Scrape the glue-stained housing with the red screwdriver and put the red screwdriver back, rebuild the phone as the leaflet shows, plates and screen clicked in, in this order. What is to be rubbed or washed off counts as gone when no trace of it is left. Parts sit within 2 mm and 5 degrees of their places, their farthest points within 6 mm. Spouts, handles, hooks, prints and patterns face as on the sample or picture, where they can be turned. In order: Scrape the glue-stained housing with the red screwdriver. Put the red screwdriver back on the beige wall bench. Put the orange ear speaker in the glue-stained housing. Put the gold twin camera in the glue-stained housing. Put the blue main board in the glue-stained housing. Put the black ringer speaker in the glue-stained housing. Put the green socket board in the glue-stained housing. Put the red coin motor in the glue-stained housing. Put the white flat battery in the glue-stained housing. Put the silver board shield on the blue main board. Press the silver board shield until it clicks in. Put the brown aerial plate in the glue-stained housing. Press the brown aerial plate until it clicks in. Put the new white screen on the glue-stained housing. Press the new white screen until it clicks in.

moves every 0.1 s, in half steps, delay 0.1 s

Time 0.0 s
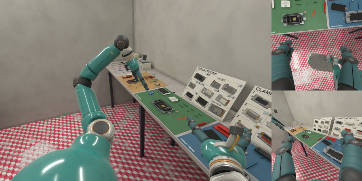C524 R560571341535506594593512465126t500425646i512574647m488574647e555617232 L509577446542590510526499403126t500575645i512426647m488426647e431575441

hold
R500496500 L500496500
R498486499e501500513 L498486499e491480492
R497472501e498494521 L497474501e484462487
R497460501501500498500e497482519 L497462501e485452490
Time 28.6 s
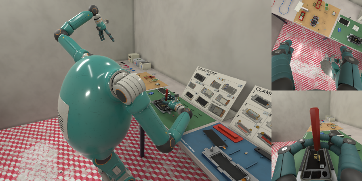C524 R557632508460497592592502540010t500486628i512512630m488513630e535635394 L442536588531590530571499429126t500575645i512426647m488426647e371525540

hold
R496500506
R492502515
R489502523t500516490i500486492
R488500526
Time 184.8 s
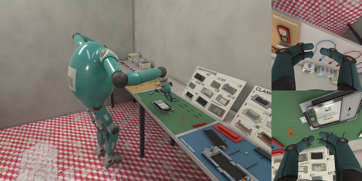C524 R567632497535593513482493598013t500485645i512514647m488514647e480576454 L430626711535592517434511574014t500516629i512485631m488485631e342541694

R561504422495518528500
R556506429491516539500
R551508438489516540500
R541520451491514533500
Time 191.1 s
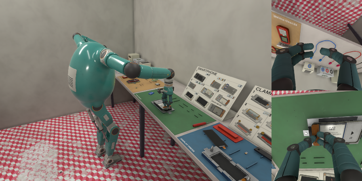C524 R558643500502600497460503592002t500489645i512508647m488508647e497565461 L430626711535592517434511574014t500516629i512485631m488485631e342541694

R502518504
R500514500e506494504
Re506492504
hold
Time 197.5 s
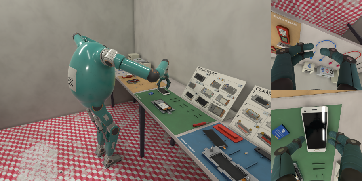C524 R565646582501600501593499538065t500458645i512541646m488540646e531594515 L430626711535592517434511574014t500516629i512485631m488485631e342541694

R498518501
R500512500
R500506500
hold
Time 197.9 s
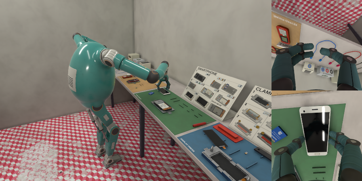C524 R565649582501600501593499538065t500458645i512541646m488540646e531595515 L430626711535592517434511574014t500516629i512485631m488485631e342541694

hold
R500502500500502500500
R499502498
R499502498
hold
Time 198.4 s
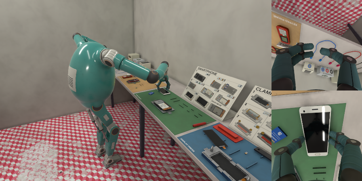C524 R564649582501600501593498537065t500458645i512541646m488540646e530595515 L430626711535592517434511574014t500516629i512485631m488485631e342541694

hold
hold
R500500500
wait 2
Ri500492500
Rt500502500i500499500m500499500
Rt500506500i500497500m500496500
R500500500t500507500m500495500
Rt500507499i500496500m500495500
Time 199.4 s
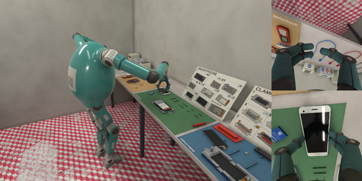C524 R564649582501600501593498537060t500461646i512539646m488539646e530595515 L430626711535592517434511574014t500516629i512485631m488485631e342541694

Rt500506499i500495500m500494500
Rt500507499i500494499m500493499
Rt500507499i500493499m500493499
hold
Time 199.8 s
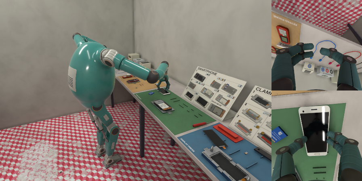C524 R564649582501600501593498537052t500466645i512534646m488534646e530595515 L430626711535592517434511574014t500516629i512485631m488485631e342541694

R500496500
R500484500
R501462497
R501436493503500497500
R504428470509500491500
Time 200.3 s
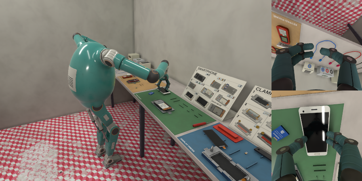C524 R564641581502600502593497537052t500465645i512534646m488534646e531592513 L430626711535592517434511574014t500516629i512485631m488485631e342541694

R509440432519500485500
R509464404526500480500
R511484392523500479500e436432358
R512496389514498483500e435418380
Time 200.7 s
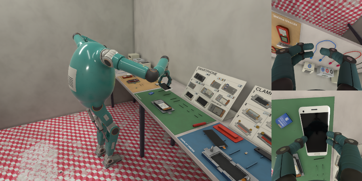C524 R566632566514598516591481536052t500465645i512534646m488534646e522581487 L430626711535592517434511574014t500516629i512485631m488485631e342541694

R513498389503498492500
R514502390491500504500
R518500389481500515500
R517508396475498522500
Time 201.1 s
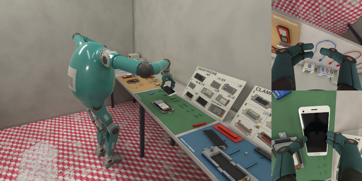C524 R569632543517597516590478537052t500465645i512534646m488534646e514566475 L430626711535592517434511574014t500516629i512485631m488485631e342541694

R512518411476498524500
R507526438483498521500
R504530470490500511500
R500524491
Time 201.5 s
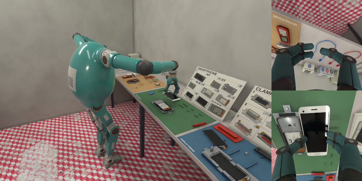C524 R571636526501600502592498540052t500465645i512534646m488534646e515568476 L430626711535592517434511574014t500516629i512485631m488485631e342541694

R499512498
hold
hold
hold
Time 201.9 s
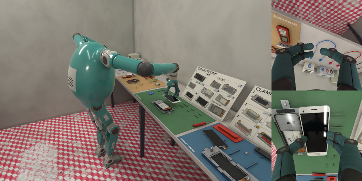C524 R571638525501600500592499540052t500465645i512534646m488534646e515569476 L430626711535592517434511574014t500516629i512485631m488485631e342541694

R495502498
R489502494
R478502486
R469504479
R459506472
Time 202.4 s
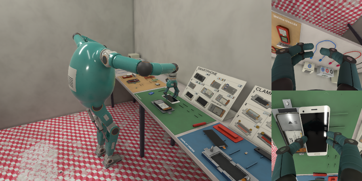C524 R568639523502600500592499540052t500465645i512534646m488534646e512565473 L430626711535592517434511574014t500516629i512485631m488485631e342541694

R456506470
R454508470
R452510471
R460514474
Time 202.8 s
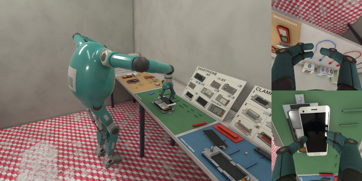C524 R558641518501600500592499540052t500465645i512534646m488534646e505559467 L430626711535592517434511574014t500516629i512485631m488485631e342541694

R469518479
R482518489
R491514495
R500508500
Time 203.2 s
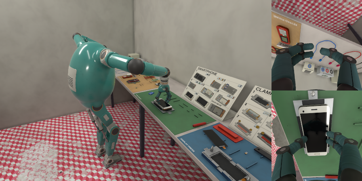C524 R553644514501600500591499540052t500465645i512534646m488534646e502561464 L430626711535592517434511574014t500516629i512485631m488485631e342541694

hold
hold
hold
R500500500502498499500
hold
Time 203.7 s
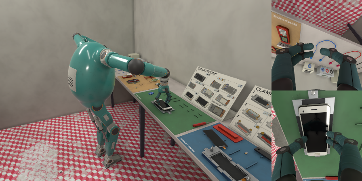C524 R553645514501600500591499540052t500465645i512534646m488534646e502561464 L430626711535592517434511574014t500516629i512485631m488485631e342541694

R501502502
R501502502500498500500
hold
hold
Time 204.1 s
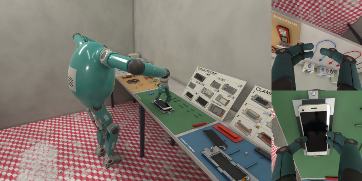C524 R553645514501600501591498542052t500465645i512534646m488534646e502561464 L430626711535592517434511574014t500516629i512485631m488485631e342541694

hold
R502502499
R501502497500502500500
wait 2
R500500500
